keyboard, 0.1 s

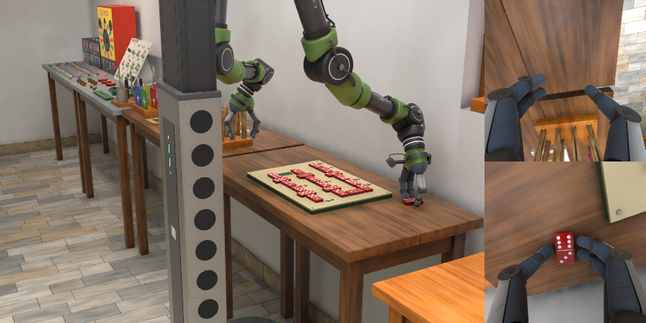R 491 634 1710, 0 100 0, -20 0 98, 35, tips 0 -27 145, 12 26 147, -12 26 147. L -10 551 2186, 0 100 0, -98 0 -21, 60, tips 0 39 146, 12 -38 147, -12 -38 147. Base. Camera 1452, -1 29 96, 100 2 0

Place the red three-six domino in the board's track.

R> x11
